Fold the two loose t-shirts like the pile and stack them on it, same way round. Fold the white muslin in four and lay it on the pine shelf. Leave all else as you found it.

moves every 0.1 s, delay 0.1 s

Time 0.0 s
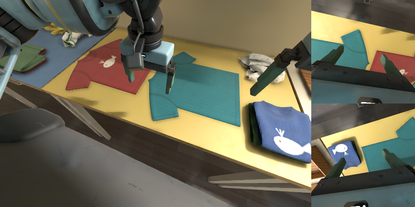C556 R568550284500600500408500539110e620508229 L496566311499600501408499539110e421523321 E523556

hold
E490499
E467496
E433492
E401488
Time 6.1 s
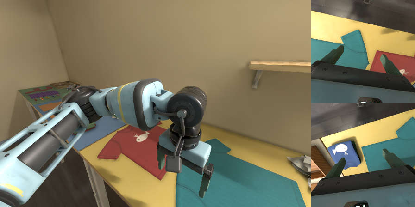C523 R584562247500600500432500573110e609520175 L529579301500600501432499573110e465536341 E547523

E598509
E574506
E548504
hold
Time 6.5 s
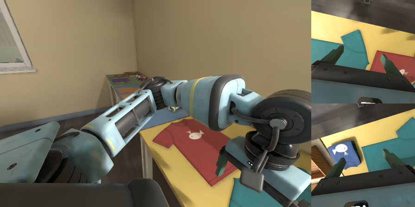C525 R586561216500600500463500593110e583520139 L554578286500600501463499593110e509535346 E568525

hold
hold
hold
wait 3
E493498
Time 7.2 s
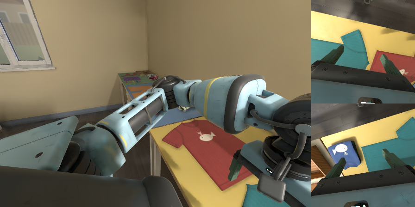C525 R586561213500600500466500594110e580520137 L556578284500600501466499594110e513535346 E570525

E472493
E441485
E408476
E380468
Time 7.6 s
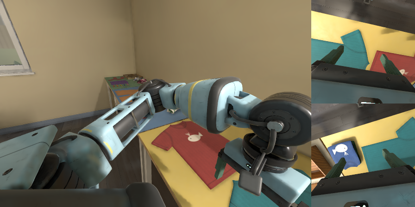C523 R587562225500600500453500588110e592520149 L547579291500600501453499588110e496536346 E562523

E361463
E355462
E361464
E379468
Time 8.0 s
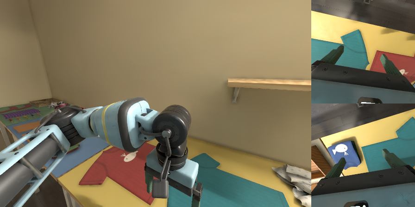C514 R573566272500600500412500548110e620524212 L504583306499600501412499548110e430539323 E528514

E408476
E443485
hold
hold
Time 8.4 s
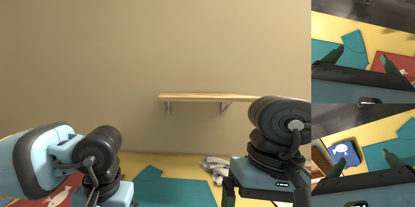C508 R550568296500600500401500511110e616527257 L473585301499600500401499511110e399542290 E506508

hold
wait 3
E500501
E499515
E496543
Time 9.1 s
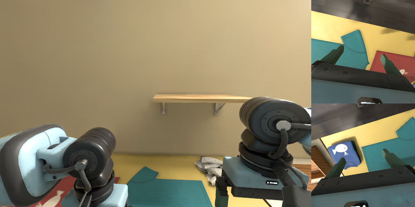C508 R549568297500600500400500509110e616527260 L472585301499600500400499509110e398542287 E505508

E492578
E489608
E487627
E487630
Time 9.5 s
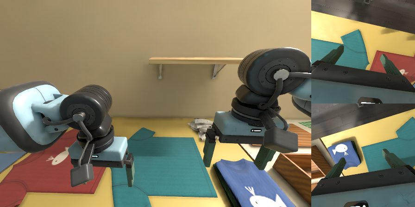C532 R546559300500600500400500505110e614517265 L469575300499600500400499505110e395532283 E503531

E489617
E491590
E495554
hold
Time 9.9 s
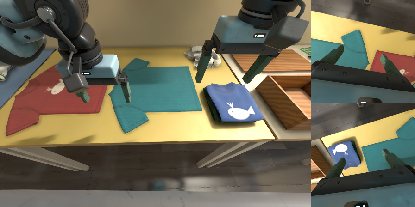C555 R542550306500600500400500500110e612508274 L466566303499600500400499501110e393523283 E500555

hold
hold
hold
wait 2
B502500500
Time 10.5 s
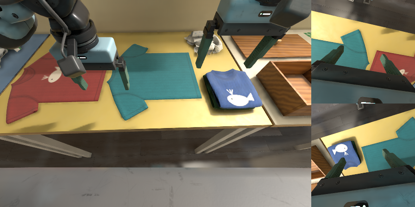C558 R542549307500600500400500500110e612507276 L465565303499600500400499500110e393522283 E500558

B511497500
B525493500
B538490500
B543490500
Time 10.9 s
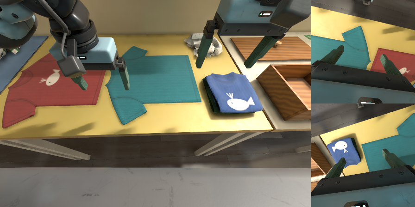C558 R542549307500600501400500500110e612507276 L465565303499600501400499500110e393523284 E500558

B537491500
B523494500
hold
hold
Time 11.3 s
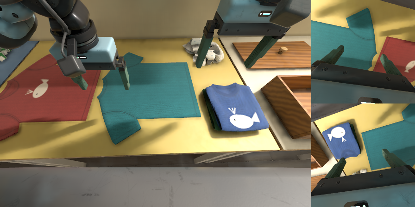C558 R542549307500600500400500500110e612507275 L465566303499600500400499500110e392522283 E500558

hold
hold
hold
hold
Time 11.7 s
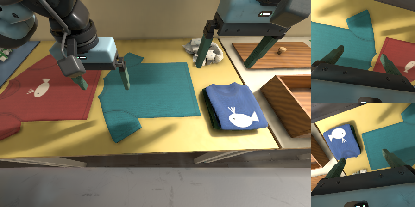C558 R542549307500600500400500500110e612507276 L465565303499600500400499500110e393522283 E500558

hold
R500502499500503500500 L500501498500497500500
R500505500500505500494 L501503497500494500494
R499508499500507500500 L502505496500493500500
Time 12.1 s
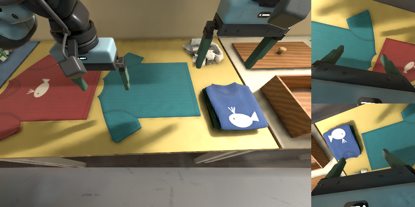C558 R542550307500600500400500504104e612507276 L466566303499600500400499496106e393523283 E500558

R499509499500509500496 L502505496500492500494
R499509499500510500500 L502506495500490500500
R499510499500510500495 L502506495500489500495
R499511498500511500500 L502507494500488500500
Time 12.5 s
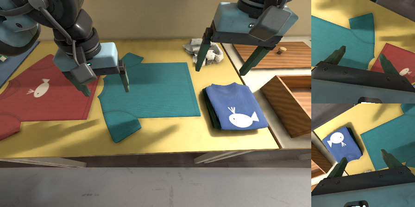C558 R542553306500600500401500516095e613508276 L466568301499600500401499484095e393523284 E500558

R499512498500512500494 L502507494500487500494
R499513498500513500500 L502508493500486500500
R499513498500514500494e501499499 L503508493500486500494
R498514498500515500500 L503509492500485500500
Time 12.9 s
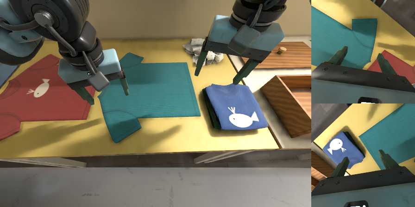C558 R541559305500600500407500537083e613510276 L467572298499600500408499462083e393524284 E500558

R498515498500516500494 L503509492500484500494
R498516498500516500500 L503510492499483500500e500499501
R499515498500516500493 L503510492499483499493
R499516498500516500500 L503509491500483499500
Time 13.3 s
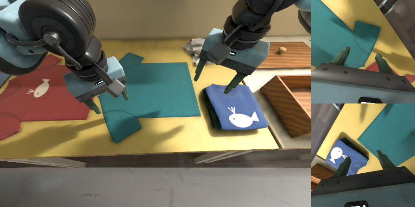C558 R540566304500600500419500558070e613511277 L469576294499600500420499440070e393524284 E500558

R499516498500517500493 L503509491500483500493
R498516497500517500500 L504510491500483500500
R498516497500517500494e500501501 L503510491500482500494
R498517498500517500500 L503510491500482500500
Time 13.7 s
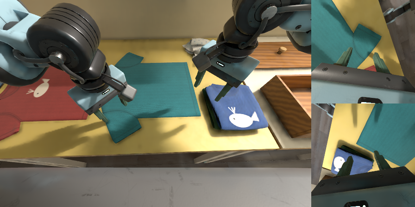C558 R540572303500600500434500575057e613513278 L470580291500600500436500423058e394525285 E500558

R498516498500516500494 L503510491500483500494
R499516498500516500500 L503510492500484500500
R499515498500516500494 L503509492500484500494
R498514498500515500500 L503509492500484500500
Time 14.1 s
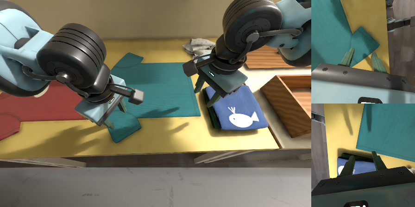C558 R539580303500600500457500590045e612515279 L471584286500600500460500408045e395527286 E500558

R498513498501514500495 L503508493500485500495e503500502
R499513498500513500500 L503508493500486500500e502500502
R499513498500513500496 L502507493500487500496e501500501
R499512499500512500500 L502507494499488500500
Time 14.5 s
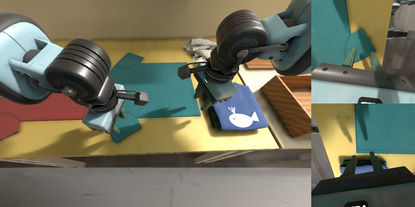C558 R539585302500600500474500597036e612516280 L472588284500600500478500402036e396527286 E500558

R499510499500511500496 L502507495500489500496
R500510498500510500500 L502507495500490500500
R499508499501508500500 L502505495500491500500
R499507499500507500500 L501504496500492500500
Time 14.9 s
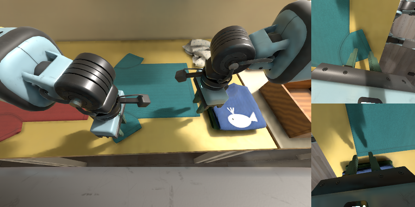C558 R538591302500600500491500600032e611519281 L473592282500600500496500400032e397530288 E500558

R499506499500506501500 L501503497500493500500
R500503500500504501500 L501502498
R500501500500501500497 L500501499500499500497
R500500500500500500497 L500500500500500500497
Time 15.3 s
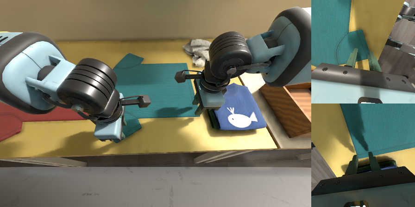C558 R538593302500600500497500600029e611520282 L474593281500600500503500400032e398531288 E500558

hold
hold
hold
R500503500 L500503500
R500506500 L500506500
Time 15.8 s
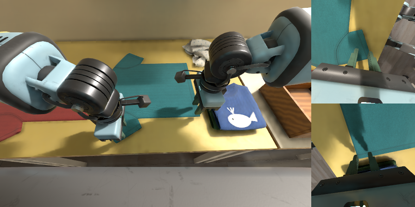C558 R538593301500600500497500600029e611520282 L474593281500600500503500400029e398531288 E500558

R500508500 L500509500
R500509500 L500509500
R500509500 L500509500
R500507500 L500507500
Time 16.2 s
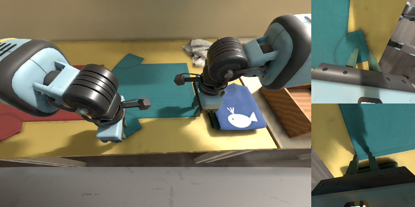C558 R538596301500600500497500600029e611522282 L474596281500600500503500400029e398533288 E500558

R500504500 L500504500
hold
hold
hold
L500501500
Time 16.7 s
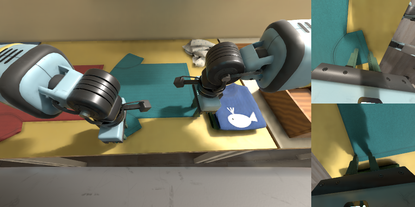C558 R538598301500600500497500600029e611523282 L474598281500600500503500400029e398534288 E500558

L500502500
hold
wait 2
R500501501500500500495 L500501501500500500495
R500501502500500500490 L500502502500500500490
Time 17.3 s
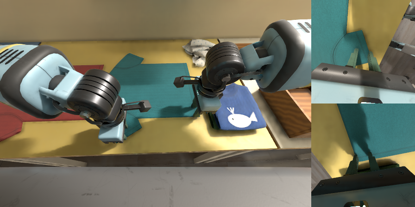C558 R538598302500600500497500600029e611523282 L474599281500600500503500400029e398535288 E500558

R500501503 L500502503
R500501503500500499497 L499501503500500500496
R500501503 L499502504
R500501503500500500495 L500502503500500500495
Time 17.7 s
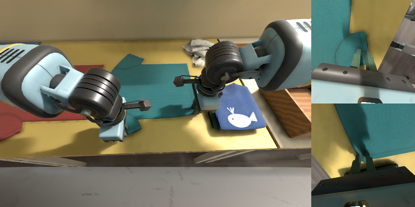C558 R538598303500600500497500600016e610523283 L474599282500600500502500400016e398535288 E500558

R500501503 L500501503
R500501503500500500494 L500501503500500500495
R499501503500500500495 L500502504500500500495
R499501503 L500502503
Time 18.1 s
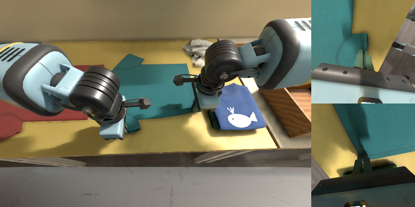C558 R538598304500600500497500600004e610523283 L474599283500600500503500400004e398535288 E500558

hold
R500501502 L500502502
hold
hold
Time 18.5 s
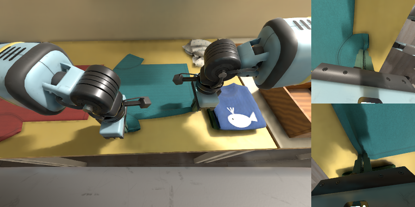C558 R538598305500600500497500600005e610523283 L474599284500600500502500400004e398535288 E500558

hold
R500500500 L499498501
R500499500499500500500 L499495501
R500498500 L500492501499500500500
R500497501499500500500 L500490502
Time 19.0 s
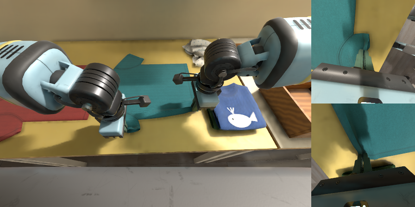C558 R538598305500600500497500600005e610523283 L474597284500600500502500400004e397534288 E500558

R500496501499500500500 L500489503499500500500
R500495501499500500500 L500488503
R500495501498500500500 L500487504499500500500
R500495502498500500500 L500486506498500500500
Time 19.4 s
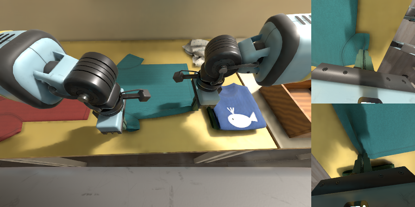C558 R538596305500600498497502600005e609523283 L474592285500600498503498400004e397531288 E500558

R500495503498500500500 L500486508498500500500e500490499
R500495503498500500500 L499485510498500500500
R500495503498500500500 L499485511497500500500
R500495504497500500500 L500485513497500500500
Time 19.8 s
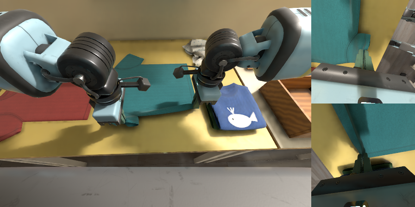C558 R538594306500600495497505600005e609522283 L473587288500600495503495400004e397528287 E500558

R500495505497500500500 L500486515497500500500
R500495505497500500500 L499487517497500500500
R500495506496500500500 L499487520497500500500
R500495507496500500500 L500488521496500500500
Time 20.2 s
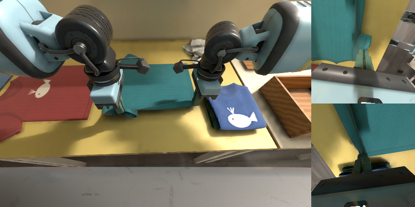C558 R538592308500600490497510599005e608522284 L473580296500600490503490401004e398526287 E500558

R500496507496500500500 L500490523496500500500
R500497507496500499500 L499492524496500500500
R500498507496500499500 L499494525496500499500e509496504
R500498508496500500500e493499504 L499496526496500500500e510499505
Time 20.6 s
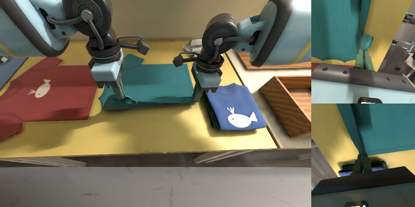C558 R538590311500599485497515599005e606522285 L473576304500599484503484401004e400526289 E500558

R500499508495500500500e493499504 L499498526496500500500e512500506
R500499508496500500500 L500500524496500500500e512503506
L500501515e508503504
R500500501 Le502502501
